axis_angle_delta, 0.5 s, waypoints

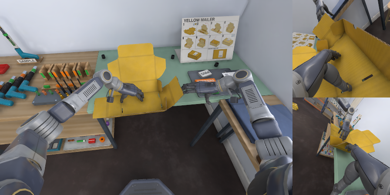R 536 -281 828, 7 22 -97, 27 93 23, 96, tips 15 -37 106, 21 130 107, 4 130 108, -13 131 104, -30 124 85. L 587 61 774, 12 -2 -99, -7 100 -3, 96, tips 16 13 122, 21 -106 124, 4 -106 125, -13 -107 122, -28 -103 103. Base. Camera 106 -4 1400, 62 -3 -78, -4 -100 0

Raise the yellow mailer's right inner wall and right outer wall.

right position: 2.3 0.7 1.6; rotation: -0.43 0.27 0.86 2.3; thumb: 0.0 1.2 1.0; index: 0.0 -1.2 1.0; middle: 0.1 -1.2 1.0; ring: 0.0 -1.2 1.0; little: 0.2 -1.2 1.2
left position: -0.5 0.1 -1.6; rotation: 0.67 0.45 -0.60 2.5; gripper: 9.0; thumb: -0.4 -0.6 0.1; index: 0.0 -0.1 0.0; middle: 0.6 0.7 0.3; ring: 0.0 0.1 0.0; little: 0.0 -0.1 -0.1
base: 0.0 0.0 0.0
